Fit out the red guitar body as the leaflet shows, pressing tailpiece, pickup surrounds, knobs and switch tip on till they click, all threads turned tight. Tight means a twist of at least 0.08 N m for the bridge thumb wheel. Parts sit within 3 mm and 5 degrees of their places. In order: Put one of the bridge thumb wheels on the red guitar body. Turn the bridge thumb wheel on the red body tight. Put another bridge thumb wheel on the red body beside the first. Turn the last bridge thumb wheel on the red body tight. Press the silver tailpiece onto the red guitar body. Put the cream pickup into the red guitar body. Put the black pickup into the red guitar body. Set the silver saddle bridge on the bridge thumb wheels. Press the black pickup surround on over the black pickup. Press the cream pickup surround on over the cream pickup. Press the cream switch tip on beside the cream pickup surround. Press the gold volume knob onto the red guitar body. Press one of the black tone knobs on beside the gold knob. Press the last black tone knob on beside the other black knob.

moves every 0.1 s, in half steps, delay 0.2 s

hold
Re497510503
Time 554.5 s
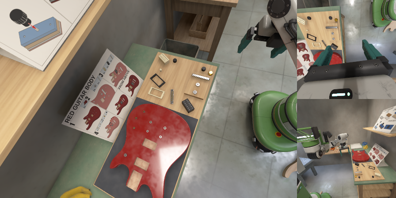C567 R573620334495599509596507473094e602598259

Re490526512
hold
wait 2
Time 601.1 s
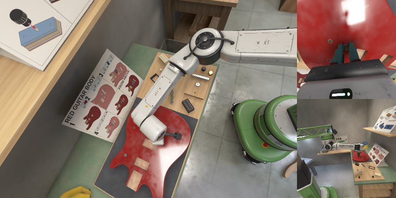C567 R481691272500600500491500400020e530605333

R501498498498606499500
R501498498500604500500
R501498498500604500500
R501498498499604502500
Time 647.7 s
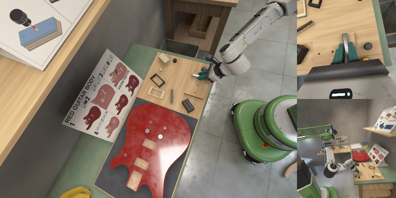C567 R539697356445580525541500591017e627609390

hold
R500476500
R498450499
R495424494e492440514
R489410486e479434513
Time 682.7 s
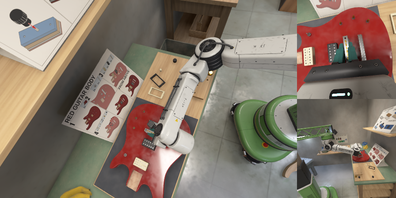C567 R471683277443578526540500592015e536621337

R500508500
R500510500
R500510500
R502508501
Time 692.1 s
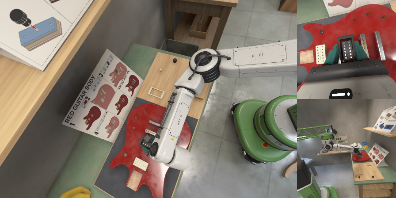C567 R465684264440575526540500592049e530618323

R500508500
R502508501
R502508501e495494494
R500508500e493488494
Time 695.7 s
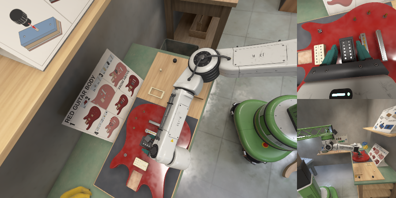C567 R465684264439575527540500592059e529614323

R511482608
R513504623
R513506623
R513506623500502500500
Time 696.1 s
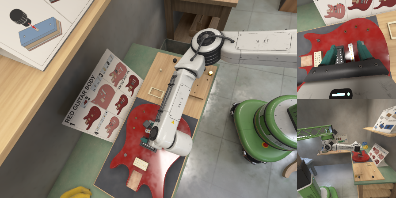C567 R467673279440575527541500591064e532607338

R514506625e561484589
R515506624e563480582
R515506624502500501500
R513510623
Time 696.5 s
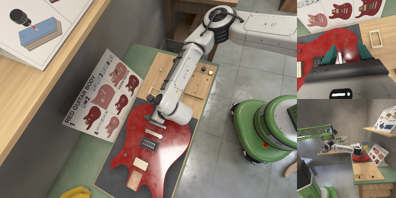C567 R470675305440575527542501591064e544605358

R513518617500502500500
R510540591
R508562557e532526518
R503560526e510528501
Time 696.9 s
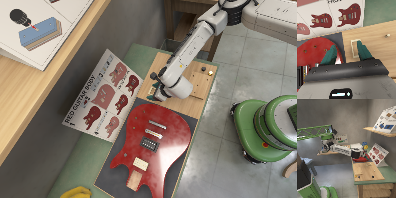C567 R473677331440575528542500591064e559603373

R502544509e502526494
R502524501e499514496
hold
R500500500
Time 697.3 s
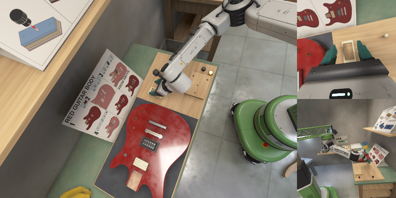C567 R474689339440575528542500591064e563609374

hold
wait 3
R500514500
R500530500
R500540500
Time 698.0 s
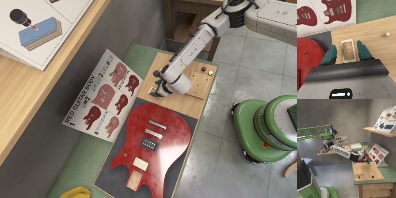C567 R474690339440575528542500591064e563609374

R500540500
R500534500
R501526498499500502460
R500512500501500502460
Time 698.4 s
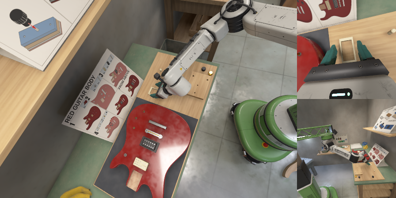C567 R474698339440575528543500590064e563614373

R502504501500500500460
hold
R500498500500500500460
R500498500500500500460
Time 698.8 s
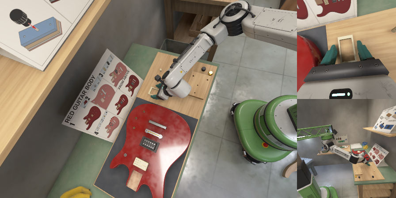C567 R474701339439574528542500591062e563617372

R501500498500500500490
R500500500500500500490
R500500500500500500490
hold
hold
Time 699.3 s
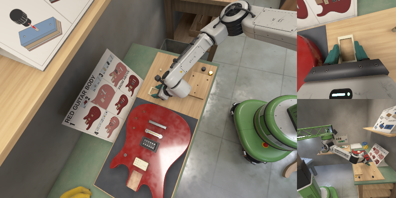C567 R474701339439574528542500591049e563617372

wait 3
R501474498
R501448498e498464512
R499418496e499444518
R498406487e492440512
R491414453e475454494
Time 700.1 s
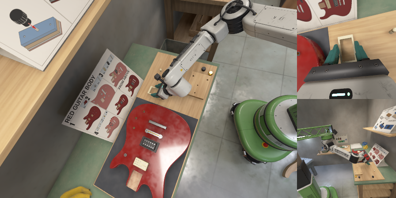C567 R474696338439574528542500591049e563613373

R483434418e451474469
R478462391e435496447
R479484383e428506433
R478496379500498500500
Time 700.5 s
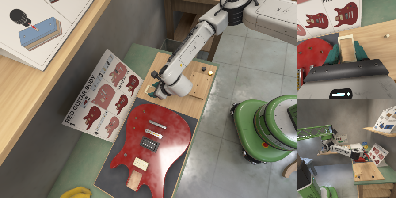C567 R472679329439575528542500591049e558604372

R478496379
R478496379
R479496377
R479496377
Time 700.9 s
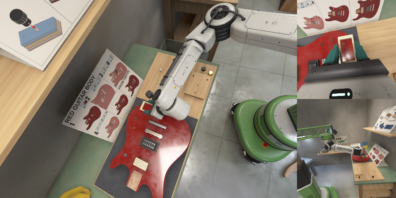C567 R467676304439575528542500591049e543606356

R478496379
R478496379499498502500
R478496379
R478494379
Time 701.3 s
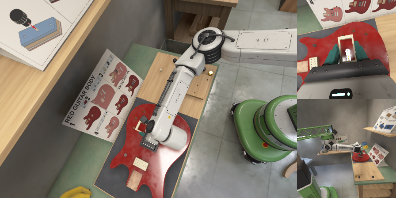C567 R462676278439575528542500591049e531609334

R479498381
R482514399500498500500
R486532421
R492540456
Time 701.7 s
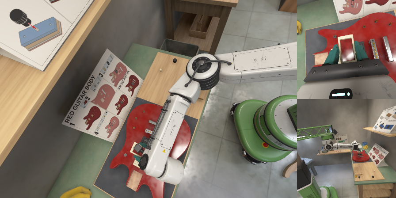C567 R457675252439574527541500591049e525610310

R497536482
R498522499
R500510500
hold
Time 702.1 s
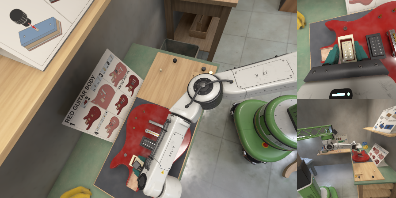C567 R455683241439574527541500591049e526614297

hold
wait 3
R500502500
R500506500
R500510500
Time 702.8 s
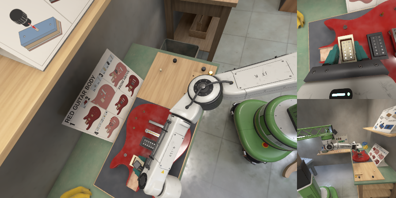C567 R455684241439574527540500591049e526615297

R500510500e498492493
R502508501e496488493
R500506500e497488495
R502508501e499496496
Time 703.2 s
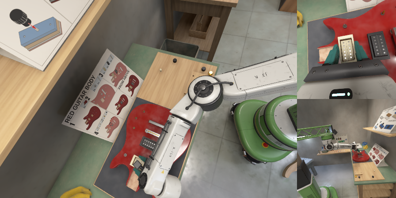C567 R455686241439574527541500591049e526615296

R500508500
R500508500
R500508500
R502506501
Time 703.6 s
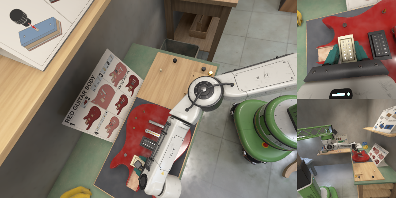C567 R455687241439574527541500591049e526614295

R502504501
hold
hold
hold
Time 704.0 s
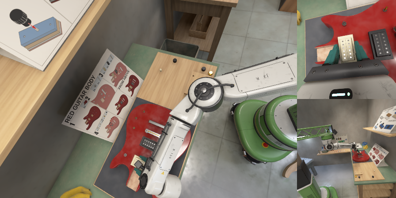C567 R455689241439574527540500591049e526614294

R500506500
R500512500
R500516500
R500520500
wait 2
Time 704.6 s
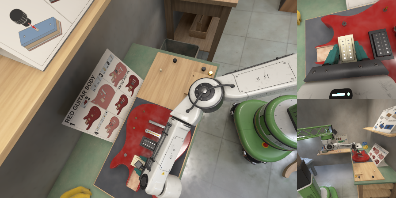C567 R455689241438574527541500591049e526615294

R499508502
R499500502
R499498502
hold
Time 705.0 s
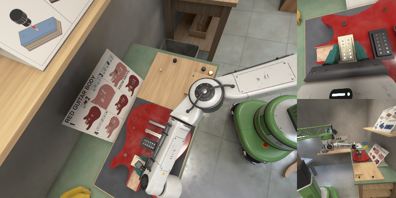C567 R455689241438574527541500591049e526615294

hold
R500498500500500500510
hold
hold
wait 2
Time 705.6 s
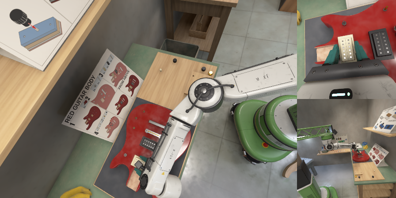C567 R455689241439574527541500591049e526615294

hold
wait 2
R500474500
R501446504500500500468
R503422524
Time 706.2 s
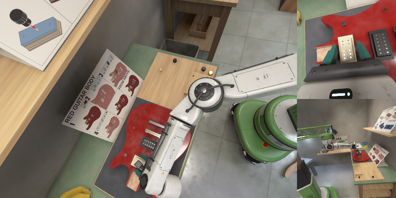C567 R455689241439574527541500591059e526615294

R510422551
R516448586500498500500
R522482615
R523502630
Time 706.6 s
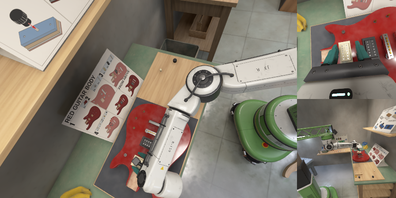C567 R456675246438574527540501591049e524607303

R523504630500498500500
R525504631
R525504631
R525504631502500501500e551480607
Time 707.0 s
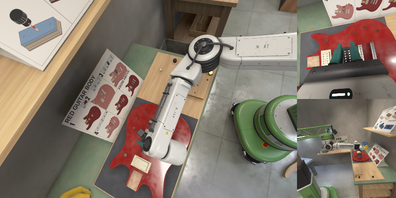C567 R461673271438574526539501592027e528604329

R524504628502498501500
R524502628
R524504628500498500500
R523504630e577478586
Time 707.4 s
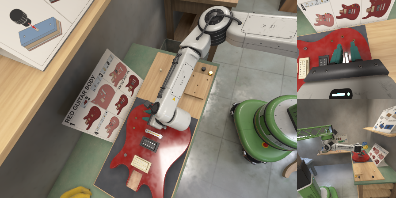C567 R467674299437573525538500593027e539601353

R523502630500498500500e578476576
R526502629e581476570
R526504629500498500500e582476562
R524504628e578474553
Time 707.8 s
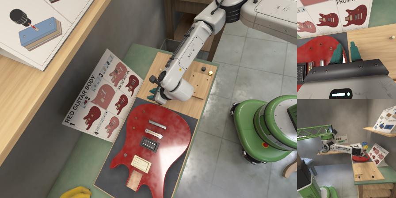C567 R472675326437573525536500593027e556597371

R524502628499498502500e578474546
R524506628e572478538
R523510624502498501500e564482532
R518534599e544506520
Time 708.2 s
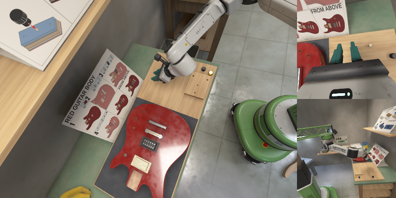C567 R477676354436573524535500594027e573592383

R515558569e521532506
R508562536e506540500
R503550511e501534498
R500528500
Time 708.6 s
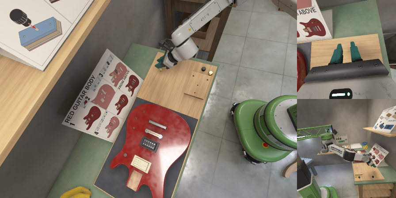C567 R481683375436573524534500594027e582593387

hold
hold
R501500498
hold
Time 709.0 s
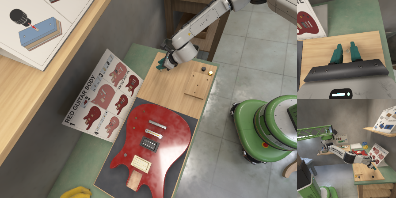C567 R482690377436573524534500594027e582597387

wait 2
R501522498
R501544498
R501550498
R500538500499500502473
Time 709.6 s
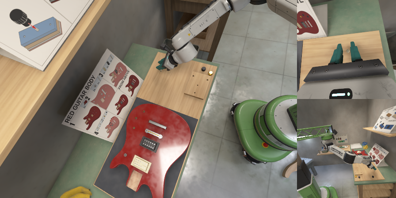C567 R482691376436573524534500594027e582599386

R502522501
R502508501500500500500
hold
hold
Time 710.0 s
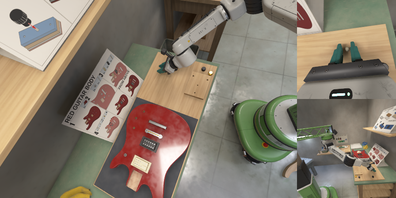C567 R482700376435572523534500594027e582607385

hold
hold
hold
hold
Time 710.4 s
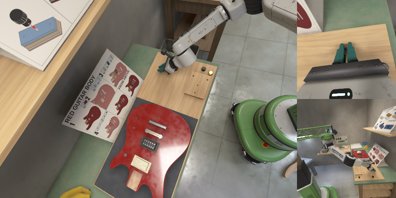C567 R482700376435573523534500594012e582607385

hold
R500474500e497474503
R498444499e500450508
R497414495e503430511
R495402482500498500500e500422508
R480414448500494500500
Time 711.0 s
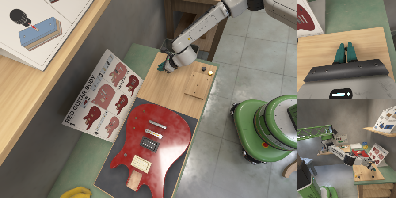C567 R481694376435572523534500594012e582601386

R466440411500492500500
R459470387500490500500e441492474
R457486380500488500500
R455496378500488500500
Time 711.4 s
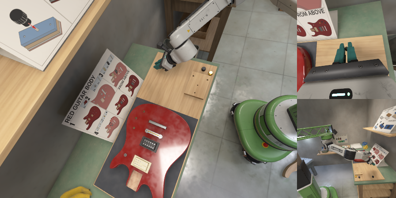C567 R478677366434572521531500595012e578590386

R455496378500490500500e426520453
R455498378500488500500e424516446
R455496378500488500500e424512440
R455496378500488500500e429516437
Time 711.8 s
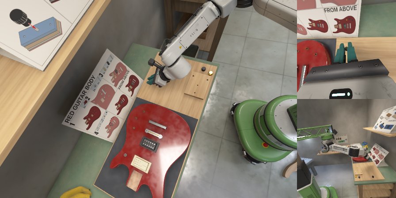C567 R468676340433573516523500597012e563592377

R456496376500488500500e432514434
R455496378500488500500e433512425
R457496379499488502500e436512420
R458496377499490502500e440510415
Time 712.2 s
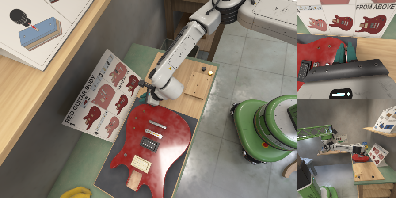C567 R458675314432573510514500599012e548595364

R458496377500490500500
R455496378500488500500
R455496378500488500500
R457496379500488500500
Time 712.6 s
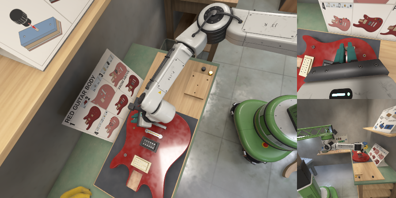C567 R449674288431573504506500600012e535598346

R459498381499488502500
R463510395499490502500
R470526414499492502500
R482536449
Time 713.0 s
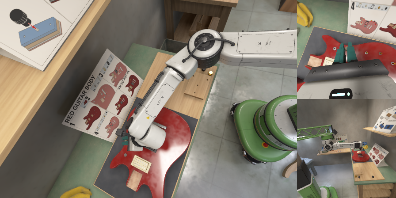C567 R439674262431573499498500600012e526601325

R494536479
R499522498500498500500
R500508500
R499502504
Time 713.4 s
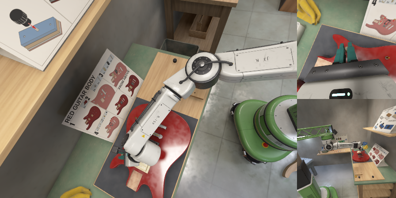C567 R435681250431572496494500600012e525606311

hold
hold
hold
hold
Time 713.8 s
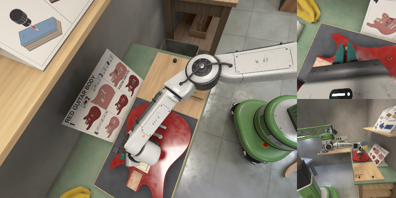C567 R435682250431573496493500600012e525607311

R500502500
R500506500
R502508501
R502508501e499498496
R500508500
R500508500
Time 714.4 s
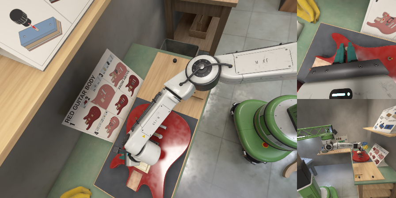C567 R435683250431573496493500600012e525608310

R502508501
hold
hold
hold
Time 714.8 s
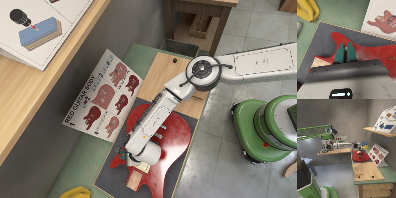C567 R435685250431572495493500600012e525608310

R500508500
R500516500
R500518500
R500520500
hold
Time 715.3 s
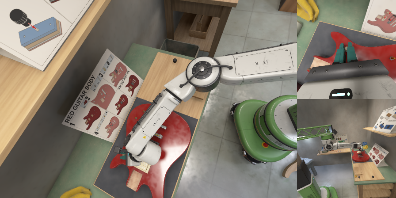C567 R435686250431572496493500600012e525609309

hold
R500504500
R500498500
hold
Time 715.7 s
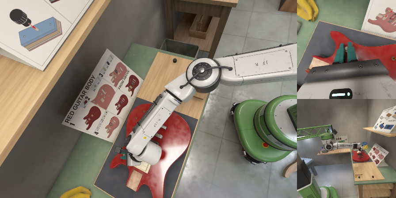C567 R435687250431572496493500600012e525609309

R500496500
hold
hold
R500496500500500500510
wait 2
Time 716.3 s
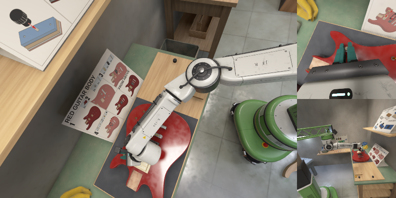C567 R435687250432573496493500600012e525609309

hold
hold
hold
hold
hold
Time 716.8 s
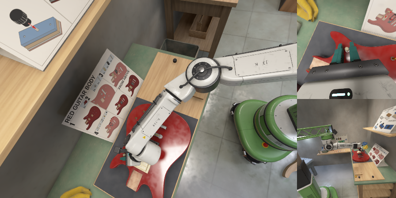C567 R435686250432573496493500600022e525609309

R502476501
R505450504498502499509
R520432523498512499500
R543436546498522499500
R565460570500534500500
